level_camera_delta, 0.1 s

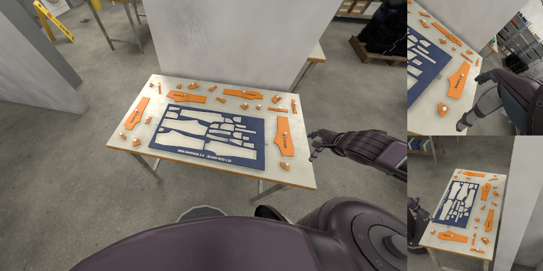R 386 463 241, 0 100 0, 37 0 93, 81, tips 13 -11 103, 20 89 104, 5 90 105, -9 34 56, -18 33 50. Base. Camera 1464, 0 85 53, 100 0 0

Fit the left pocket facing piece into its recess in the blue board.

R500523501t500500500i500500500m500500500r500500500l500500500
